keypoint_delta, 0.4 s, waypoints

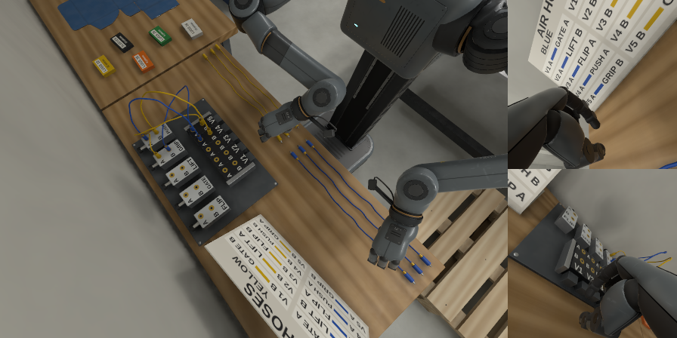R 21 653 349, -22 95 23, -92 -12 -38, 10, tips 17 28 123, 25 65 124, 6 44 75, -13 40 67. L 305 669 -7, 25 90 -35, 58 15 80, 11, tips 16 -27 123, 25 -66 125, 6 -43 75, -13 -40 66. Base. Camera 754, -4 94 34, 100 5 0

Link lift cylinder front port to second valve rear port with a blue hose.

R608559434457462562459460558t500500500i500500500m500500500r500500500 L581542465537459447538458458t499500500i500500500m500500499r500500500 B500500500
